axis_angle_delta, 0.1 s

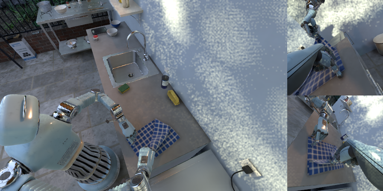R 570 165 1053, 18 5 -98, -33 94 -1, 0, tips 19 79 127, 19 92 126, 7 68 81, -10 64 58, -22 62 51. L 409 243 930, 9 -6 -99, -84 53 -11, 35, tips 17 -48 128, 16 -129 127, 7 -69 82, -9 -63 72, -21 -61 63. Camera 647 8 1885, -25 54 -80, 92 38 -3

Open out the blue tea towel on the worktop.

right position: 0.0 0.0 0.0; thumb: 0.0 2.3 -1.1; index: 0.4 -2.4 -1.1; middle: 0.0 -0.1 -0.4; ring: 0.0 0.0 0.0; little: 0.1 0.0 0.0
left position: 0.1 -0.2 0.2; rotation: 0.45 0.89 0.00 3.0; gripper: 3.3; thumb: -0.1 -0.2 0.0; index: 0.0 0.0 0.0; middle: 0.0 0.1 0.0; ring: 0.0 0.0 0.0; little: 0.0 0.0 0.0
